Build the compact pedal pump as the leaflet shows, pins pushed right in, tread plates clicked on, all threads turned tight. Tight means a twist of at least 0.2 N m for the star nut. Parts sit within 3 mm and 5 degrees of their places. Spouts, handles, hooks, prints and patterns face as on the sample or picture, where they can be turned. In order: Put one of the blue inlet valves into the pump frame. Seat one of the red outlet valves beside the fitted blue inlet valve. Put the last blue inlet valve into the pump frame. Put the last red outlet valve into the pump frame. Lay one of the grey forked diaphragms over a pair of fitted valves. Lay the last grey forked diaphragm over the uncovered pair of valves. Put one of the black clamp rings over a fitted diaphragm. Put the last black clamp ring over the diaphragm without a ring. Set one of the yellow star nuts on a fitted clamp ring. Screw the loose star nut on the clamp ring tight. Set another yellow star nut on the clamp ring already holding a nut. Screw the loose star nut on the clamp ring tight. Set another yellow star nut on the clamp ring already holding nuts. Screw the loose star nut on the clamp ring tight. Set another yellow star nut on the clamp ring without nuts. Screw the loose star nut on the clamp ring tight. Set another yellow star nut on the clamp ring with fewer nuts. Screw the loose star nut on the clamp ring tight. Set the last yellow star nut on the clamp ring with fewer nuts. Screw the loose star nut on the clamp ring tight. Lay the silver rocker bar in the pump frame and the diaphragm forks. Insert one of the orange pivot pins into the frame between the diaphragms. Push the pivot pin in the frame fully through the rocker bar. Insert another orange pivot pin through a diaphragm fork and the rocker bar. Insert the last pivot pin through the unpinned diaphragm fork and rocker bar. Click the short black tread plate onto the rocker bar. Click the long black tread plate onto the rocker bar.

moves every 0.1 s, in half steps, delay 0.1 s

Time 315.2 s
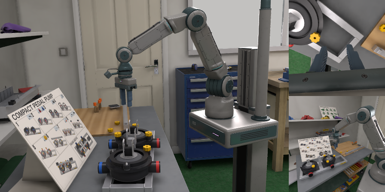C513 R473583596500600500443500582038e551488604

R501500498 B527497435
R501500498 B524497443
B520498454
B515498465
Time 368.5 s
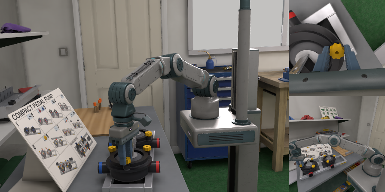C513 R482604483501600500435501424028e527534557

R503504500501626498500
R503504500503626500500
R503504500501626498500
R503504500501626498500
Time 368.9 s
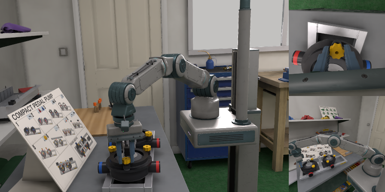C513 R482604483500600501400500502028e530534556

R503504500500626500500e517504485
R503504500500626500500
R503504500501626498500
R503504500501626498500
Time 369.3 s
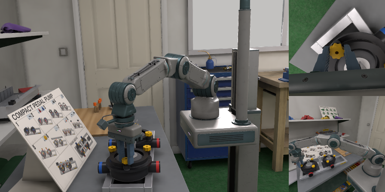C513 R482604483500600501438500579028e533535554

R503504500500626500500
R504504498500626500500
R504504498501626498500
R503502500501624498500
